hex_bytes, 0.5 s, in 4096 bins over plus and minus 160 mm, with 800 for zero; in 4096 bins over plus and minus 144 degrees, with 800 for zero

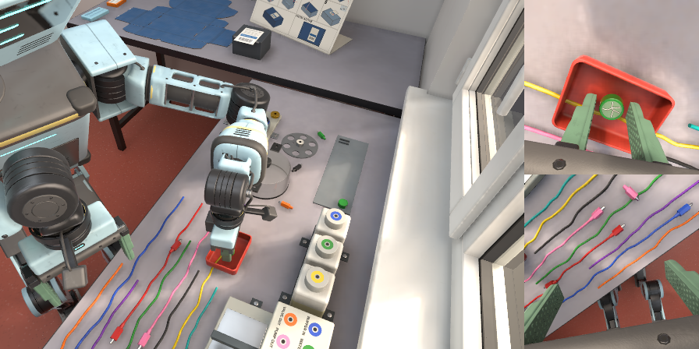R -237 533 270, 0 100 0, -74 0 -67, 110. L -34 712 432, 1 100 0, -17 1 -98, 34. Base. Camera 732, 4 73 68, 100 -6 0

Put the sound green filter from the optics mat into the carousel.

8008008008008008000008007FE758800800800B63800800800
